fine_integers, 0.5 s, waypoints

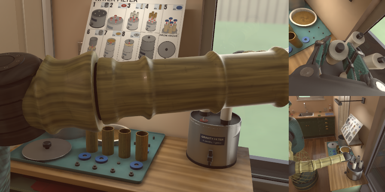R 875 -421 294, 52 53 -67, 71 -70 -1, 42. Base. Camera -293 -593 631, 89 33 -30, 36 -93 3
87458,-42105,29357,-24058,-10062,-10694,4192,0,0,0

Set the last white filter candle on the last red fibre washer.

87447,-42098,27338,-24053,-10060,-10704,2976,0,0,0
